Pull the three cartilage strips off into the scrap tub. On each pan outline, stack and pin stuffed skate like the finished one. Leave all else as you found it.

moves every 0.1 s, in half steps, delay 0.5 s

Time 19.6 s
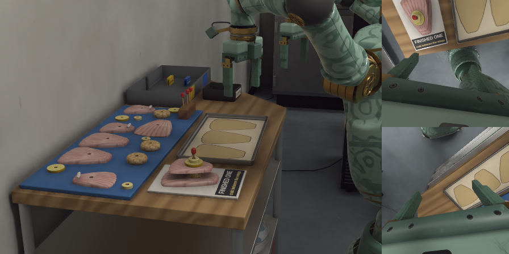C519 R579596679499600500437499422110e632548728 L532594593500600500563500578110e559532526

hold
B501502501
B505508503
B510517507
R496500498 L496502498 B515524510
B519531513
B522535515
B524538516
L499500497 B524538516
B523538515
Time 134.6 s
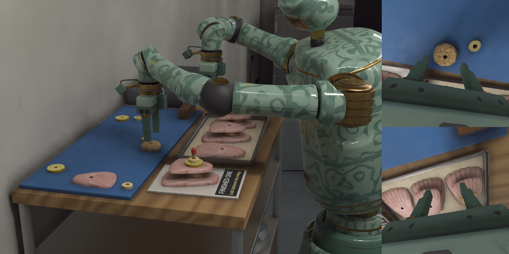C519 R514626683498600500528501596060e538580751 L470638633500600499526501597067e518594580

L501536498
L501542498
R502498501 L500534500
L502520501
hold
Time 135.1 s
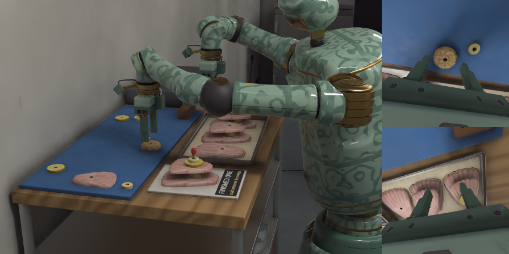C519 R514625684498600500528501596060e539580752 L469639633499600499526501597067e518594580

hold
L503498499500500500497
hold
L500498500
hold
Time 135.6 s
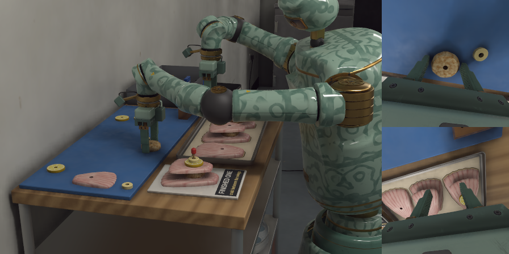C519 R514625685498600500528500596060e539580752 L469647633499600499526501597067e518599580

hold
hold
L503498499500500500497
hold
L500500500500500500497
L500500500
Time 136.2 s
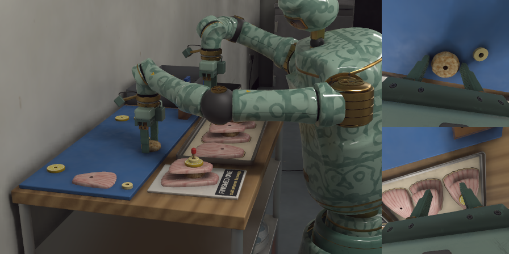C519 R514625685498600500528500596060e539580752 L469647633499600499526501597065e518599580

L502498501500500500497
hold
L502498501500500500497
hold
hold
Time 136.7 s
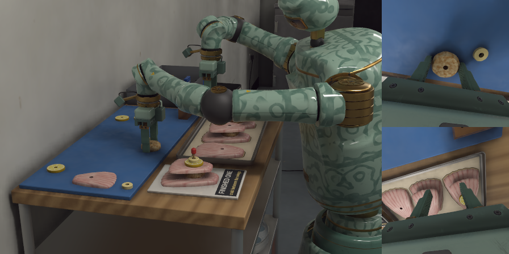C519 R514625685498600500528500596060e539580752 L469647633499600499526501597058e518599580

L501500498499500502497
hold
L501500498500500500500
hold
hold
hold
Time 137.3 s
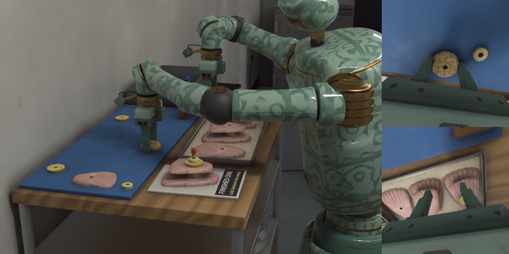C519 R514625685498600500528500596060e539580752 L469647633499600499526501597053e518599580

L500500500500500500497
L500500500500500500496
L502498501500500500509
L502498501500500500497
hold
hold
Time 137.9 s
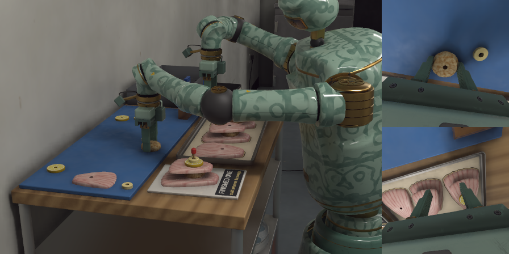C519 R514625685498600500528500596060e539580752 L469647633499600499526501597051e518599580

L503498499500500500496
L503500499500500500509
L500500500500500500497
L500500500500500500496
L500498500500500500509
R491502500500500500497 L503490499500500500497
R476502504501502503500 L503474499
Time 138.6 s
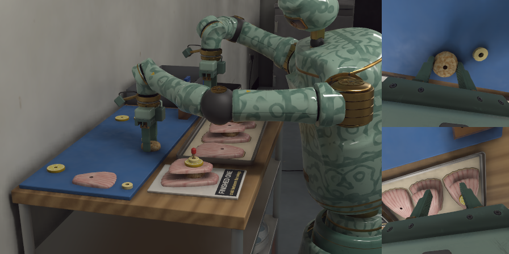C519 R514625685498600500528500596060e539580752 L469647633499600499526501597047e518599580

R452504508501504503500 L513462500
R428506512501504503500 L532460497500500500496
R407510514501506503500 L554470494500500500509
R390512517502508505500 L575480491
R385512519501508507500 L593488491
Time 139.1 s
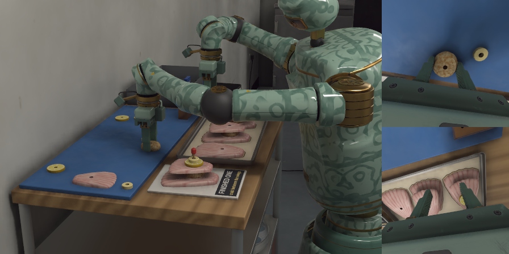C519 R513625685498600500528500596059e539580752 L469647633499600499526501597046e518599580

R381512521501508507500 L608492491
R382514524501508507500 L617492491499500497496e507484448
R383516529503510508500 L621492488499500497509e508484455
R384520536503512508500 L613492489
R386520541505514509500 L599492492
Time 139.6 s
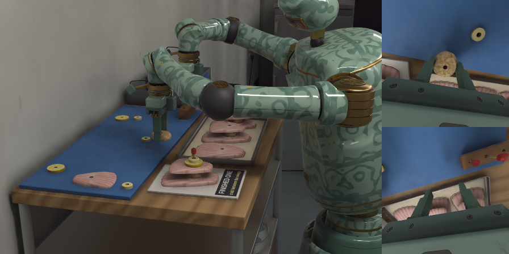C519 R493628688496600501532500595057e534581748 L479639632498600499526501597045e518594571

R397522544505514509500 L578494495
R409522543504512511500 L555496495
R429518537505510509500 L532498497500500500509
R450512527504508506500 L515498501
R471506515502506505500
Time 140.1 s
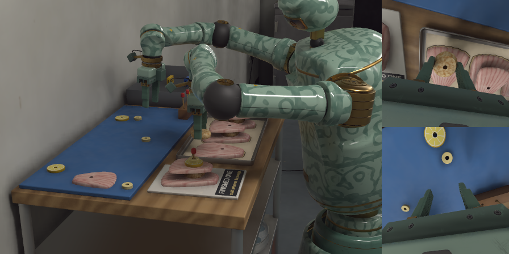C519 R462632696492600503540500591057e525582736 L508637629498600499526501597046e519589558

hold
hold
R502498501
hold
R500510500 L502512501
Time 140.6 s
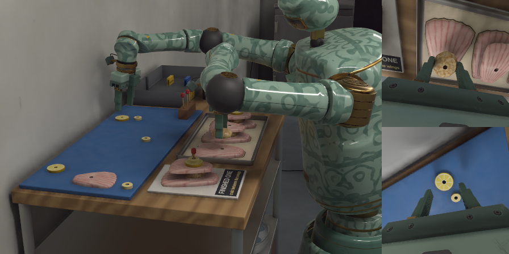C519 R441637706487599508550499587057e517586723 L521636628498600499526501597046e520585557

R501528498 L502532501e496534500
R502540496 L500544500
R501540498 L500544500501500498500
R501528498 L501532498
R501512498
